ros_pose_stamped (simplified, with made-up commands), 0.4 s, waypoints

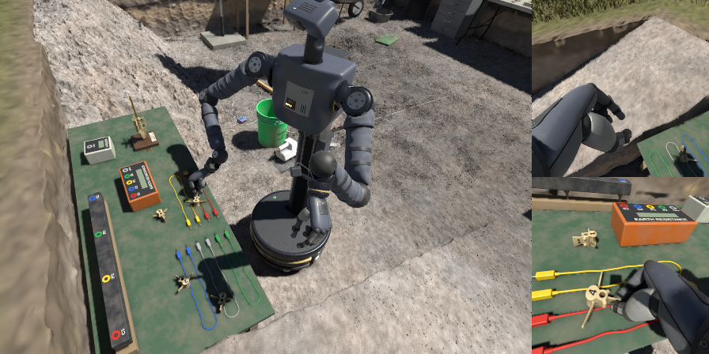R 491 -267 765, 37 25 -89, 55 -83 0, 0, tips 15 38 125, 16 54 126, 6 43 74, -10 40 66, -21 39 60. L 607 331 1128, 44 -26 -86, -46 -89 3, 8, tips 15 -30 124, 16 -63 125, 6 -44 74, -10 -40 66, -21 -39 60. Base. Camera 1019 503 1831, -56 -40 -72, -61 79 4
right_pose: {position: {x: 0.4908, y: -0.2667, z: 0.7647}, orientation: {x: -0.931, y: -0.281, z: -0.222, w: 0.068}}
right_gripper: {position: 0.0000}
right_thumb: {thumb_x: 0.0151, thumb_y: 0.0382, thumb_z: 0.1254}
right_index: {index_x: 0.0164, index_y: 0.0540, index_z: 0.1263}
right_middle: {middle_x: 0.0063, middle_y: 0.0434, middle_z: 0.0740}
right_ring: {ring_x: -0.0099, ring_y: 0.0400, ring_z: 0.0661}
right_little: {little_x: -0.0214, little_y: 0.0388, little_z: 0.0596}
left_pose: {position: {x: 0.6067, y: 0.3305, z: 1.1278}, orientation: {x: 0.937, y: -0.227, z: 0.254, w: 0.076}}
left_gripper: {position: 0.0082}
left_thumb: {thumb_x: 0.0151, thumb_y: -0.0303, thumb_z: 0.1239}
left_index: {index_x: 0.0155, index_y: -0.0632, index_z: 0.1253}
left_middle: {middle_x: 0.0065, middle_y: -0.0438, middle_z: 0.0743}
left_ring: {ring_x: -0.0100, ring_y: -0.0405, ring_z: 0.0660}
left_little: {little_x: -0.0212, little_y: -0.0389, little_z: 0.0595}
base: {forward: 0.0000, left: 0.0000, turn_left: 0.000}

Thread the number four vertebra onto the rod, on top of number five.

right_pose: {position: {x: 0.4910, y: -0.2668, z: 0.7692}, orientation: {x: -0.931, y: -0.281, z: -0.221, w: 0.068}}
right_thumb: {thumb_x: 0.0171, thumb_y: 0.0553, thumb_z: 0.1191}
right_index: {index_x: 0.0195, index_y: 0.0398, index_z: 0.1197}
right_middle: {middle_x: 0.0063, middle_y: 0.0435, middle_z: 0.0687}
right_ring: {ring_x: -0.0099, ring_y: 0.0401, ring_z: 0.0609}
right_little: {little_x: -0.0205, little_y: 0.0401, little_z: 0.0560}
left_pose: {position: {x: 0.6068, y: 0.3305, z: 1.1277}, orientation: {x: 0.937, y: -0.227, z: 0.253, w: 0.076}}
left_gripper: {position: 0.0081}
left_thumb: {thumb_x: 0.0153, thumb_y: -0.0306, thumb_z: 0.1239}
left_index: {index_x: 0.0151, index_y: -0.0626, index_z: 0.1255}
left_middle: {middle_x: 0.0064, middle_y: -0.0439, middle_z: 0.0744}
left_ring: {ring_x: -0.0100, ring_y: -0.0406, ring_z: 0.0662}
left_little: {little_x: -0.0209, little_y: -0.0388, little_z: 0.0594}
